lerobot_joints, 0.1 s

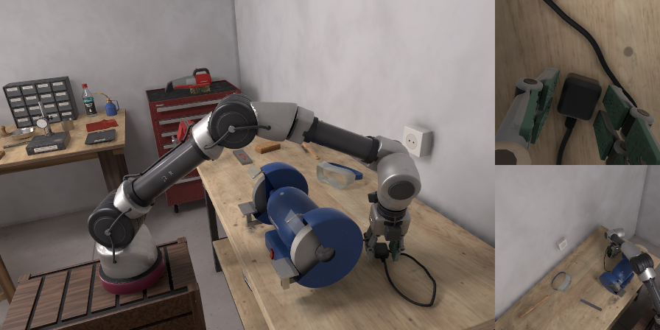R joints 112 48 65 15 68 -96, -9 -722 39, 23 -9 -97, -38 -93 0, 50. Camera -630 -206 646, 88 -24 -41, -30 -95 -8
{"j1.pos": 112.4, "j2.pos": 47.6, "j3.pos": 65.4, "j4.pos": 15.4, "j5.pos": 67.9, "j6.pos": -96.0, "grip.pos": 44}

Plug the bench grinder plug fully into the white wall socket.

{"j1.pos": 112.4, "j2.pos": 47.6, "j3.pos": 65.2, "j4.pos": 15.4, "j5.pos": 68.1, "j6.pos": -96.0, "grip.pos": 9}
